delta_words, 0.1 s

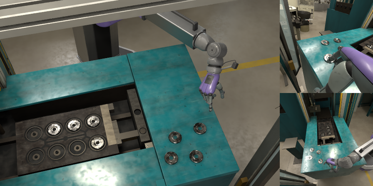R 344 1258 832, 36 88 -29, -66 2 -75, 47, tips 16 2 122, 15 92 121, 7 36 86, -9 31 78, -18 32 70. Base. Camera 1475, 1 82 57, 100 -1 0

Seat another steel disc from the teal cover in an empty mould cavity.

R right 1 down 1 near 1 tipaway 0 open 1t500500500i500501500m500500500r500500499l500500500 B530501454
